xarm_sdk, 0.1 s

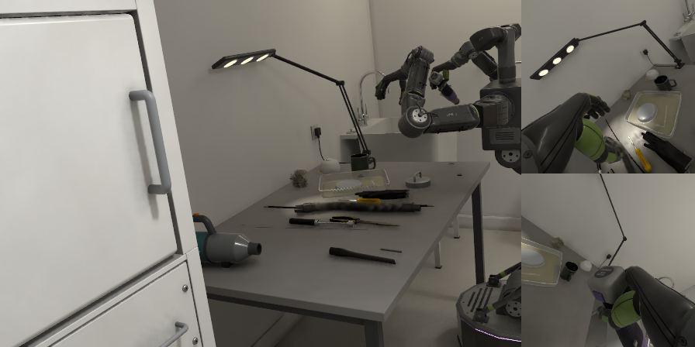R 369 -302 407, 30 -3 -95, 95 -8 30, 14, tips 18 28 124, 21 60 125, 4 54 123, -12 63 121, -27 67 109. L 421 185 433, 28 -8 -96, -92 25 -29, 70, tips 15 -4 124, 21 -89 125, 4 -90 125, -12 -90 122, -28 -92 108. Base. Camera -292 2263 713, 54 -81 -23, -84 -52 -14
right.set_servo_cartesian([369.1, -302.3, 406.9, 162.7, 0.5, 85.2])
right.set_gripper_position(127)
right.move_thumb(17.5, 27.9, 123.9)
right.move_index(20.9, 60.2, 124.9)
right.move_middle(3.9, 54.3, 123.2)
right.move_ring(-12.1, 62.7, 120.9)
right.move_little(-27.3, 67.1, 108.9)
left.set_servo_cartesian([421.3, 185.1, 432.8, -163.0, -0.5, -105.0])
left.set_gripper_position(619)
left.move_thumb(14.8, -4.4, 124.0)
left.move_index(20.8, -89.1, 125.3)
left.move_middle(4.1, -89.5, 125.3)
left.move_ring(-12.5, -90.1, 121.6)
left.move_little(-27.9, -91.8, 108.3)
base.move(0.0, 0.0, 0.0)

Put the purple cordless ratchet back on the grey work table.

right.set_servo_cartesian([367.7, -303.1, 409.5, 162.8, 1.8, 85.3])
right.set_gripper_position(0)
right.move_thumb(8.5, 42.4, 119.8)
right.move_index(21.0, 56.5, 124.1)
right.move_middle(4.0, 52.9, 122.5)
right.move_ring(-12.0, 61.2, 120.3)
right.move_little(-26.6, 63.0, 108.2)
left.set_servo_cartesian([420.1, 184.6, 433.3, -162.9, -0.4, -105.1])
base.move(1.0, -7.1, 0.0)
